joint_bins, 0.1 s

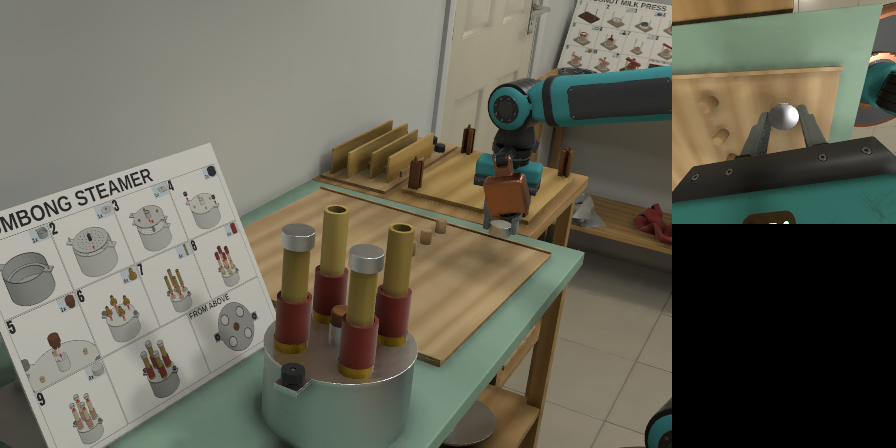R joints 9 -16 123 0 73 -109, 474 -70 880, 0 -1 -100, -99 -17 0, 38. Camera -23 1442 1514, 45 -81 -39, -86 -51 7

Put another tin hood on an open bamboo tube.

115 126 125 128 133 141 0
